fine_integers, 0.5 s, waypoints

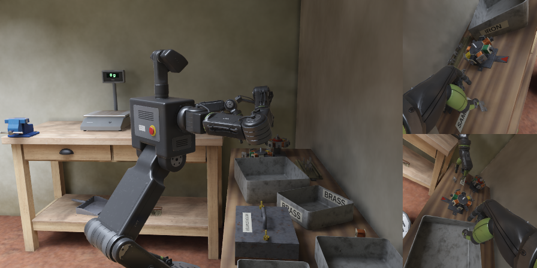R 340 -311 214, -1 0 -100, 87 50 -1, 13, tips 15 27 124, 15 67 126, 7 43 74, -10 40 66, -21 39 60. L 545 -45 100, 6 -1 -100, -7 100 -1, 26, tips 15 -19 124, 15 -75 126, 6 -43 74, -10 -40 66, -22 -39 58. Base. Camera -909 -1302 562, 65 73 -21, 74 -67 -2
33957,-31094,21391,-15666,-27069,80,1314,1507,2689,12444,1549,6676,12557,661,4331,7428,-983,3993,6608,-2107,3875,5983,54459,-4528,10037,-1133,30751,-122,2564,1531,-1855,12438,1532,-7501,12556,643,-4337,7377,-983,-4018,6609,-2158,-3943,5846,0,0,0

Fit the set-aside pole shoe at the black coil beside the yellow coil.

33951,-31094,21397,-15664,-27072,99,1305,1530,2683,12445,1585,6653,12557,657,4334,7401,-987,3987,6606,-2159,3865,5980,56687,-1639,6604,-1364,31344,-53,2537,1540,-1848,12439,1572,-7479,12558,644,-4367,7349,-984,-4018,6582,-2157,-3942,5964,4,-5,4
